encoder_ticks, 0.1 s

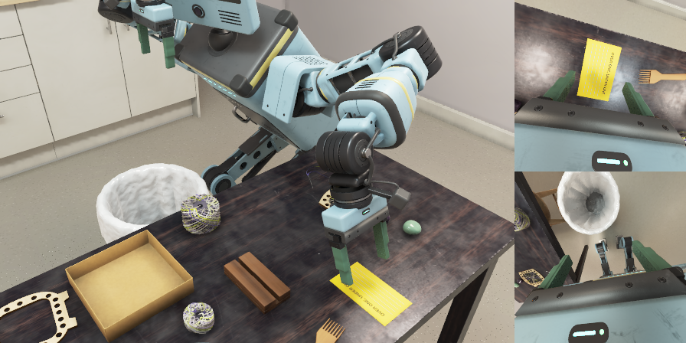R joints 166 -3 -69 72 -61 115 -92, 428 62 258, 0 0 -100, 0 -100 0, 110. L joints 55 126 -30 95 103 -71 83, 393 703 59, 0 37 -93, 100 1 0, 87. Torso joints 141. Camera 891 1022 644, -51 -64 -57, -78 62 0
3940,2017,1259,2869,1356,3359,999,110,2673,3483,1705,3123,3218,1239,2995,87,141

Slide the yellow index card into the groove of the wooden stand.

3940,2017,1260,2870,1356,3359,999,110,2681,3465,1678,3124,3198,1268,2995,87,141
